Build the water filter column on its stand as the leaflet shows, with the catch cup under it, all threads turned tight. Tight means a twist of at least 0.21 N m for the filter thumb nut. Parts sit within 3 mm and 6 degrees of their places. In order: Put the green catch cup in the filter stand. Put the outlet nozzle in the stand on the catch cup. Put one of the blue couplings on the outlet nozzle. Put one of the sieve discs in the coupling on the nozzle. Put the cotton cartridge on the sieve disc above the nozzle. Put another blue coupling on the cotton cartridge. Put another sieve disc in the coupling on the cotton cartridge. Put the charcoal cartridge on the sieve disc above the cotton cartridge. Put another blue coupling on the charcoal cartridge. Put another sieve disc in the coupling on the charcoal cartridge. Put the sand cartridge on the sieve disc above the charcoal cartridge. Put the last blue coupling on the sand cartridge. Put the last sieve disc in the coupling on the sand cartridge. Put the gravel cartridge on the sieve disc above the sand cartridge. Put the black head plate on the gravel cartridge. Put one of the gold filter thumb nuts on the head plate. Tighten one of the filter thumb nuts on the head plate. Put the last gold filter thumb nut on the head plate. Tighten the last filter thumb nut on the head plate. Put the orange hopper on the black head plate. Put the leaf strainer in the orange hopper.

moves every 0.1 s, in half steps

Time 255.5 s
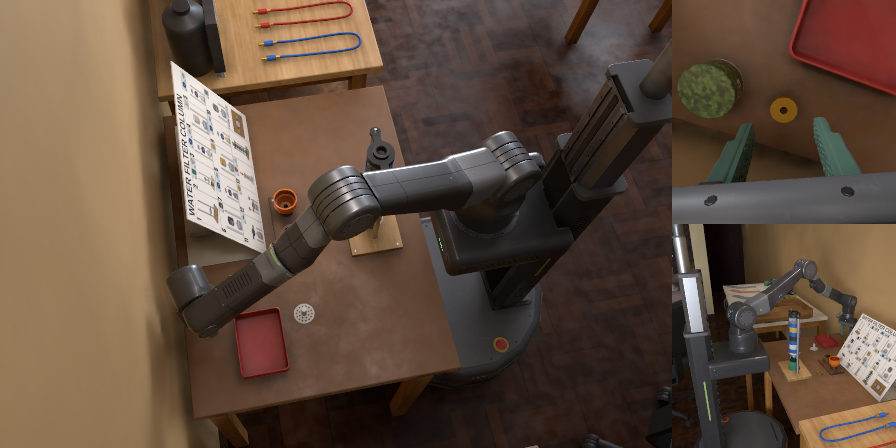C564 R434857363500600500558500418051e508745384

R501498502
hold
R502504504
R501512502
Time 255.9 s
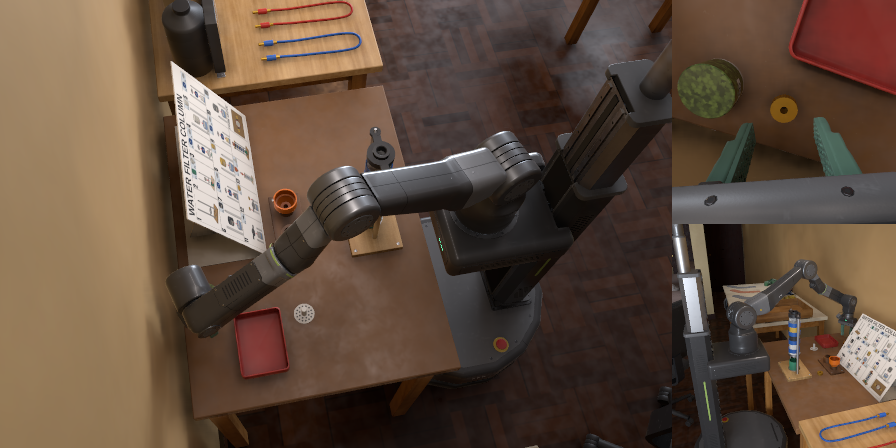C564 R434857363500600500558500419051e508746383

R503526501
R503538501
R501542502
R501540502
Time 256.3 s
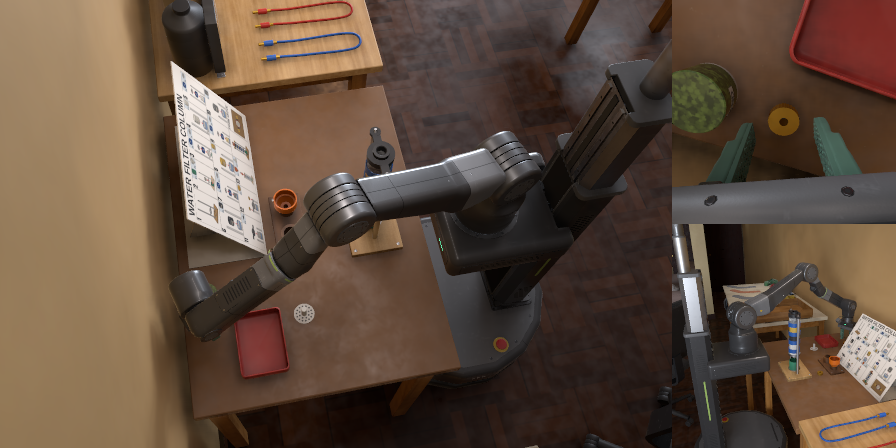C564 R434865363500600501558500419051e506750382

R501530502
R503520503
R503510501
hold
